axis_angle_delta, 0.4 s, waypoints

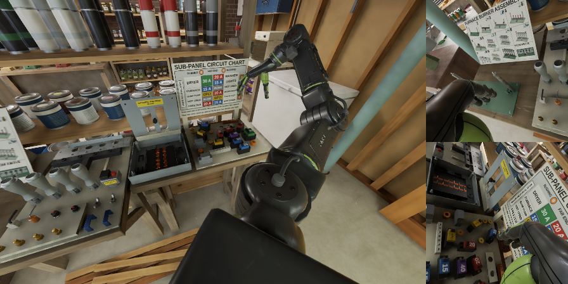R 202 -684 1119, 2 1 -100, 97 23 2, 96, tips 15 -12 123, 21 106 124, 4 106 125, -13 107 122, -28 104 102. L 574 138 1146, 0 0 -100, -100 0 0, 96, tips 15 12 123, 21 -106 124, 4 -106 125, -13 -107 122, -28 -104 102. Base. Head -61 40. Camera 62 -77 1355, 37 -67 -64, -88 -48 0

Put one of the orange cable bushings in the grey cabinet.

right position: 0.0 0.0 0.0; gripper: 7.1; thumb: 0.0 0.0 0.0; index: -0.5 0.0 0.0; middle: 0.2 -6.3 -4.6; ring: 0.3 -6.7 -5.1; little: 0.8 -6.7 -2.9
left position: 0.0 0.0 0.0
base: 0.0 0.0 0.0
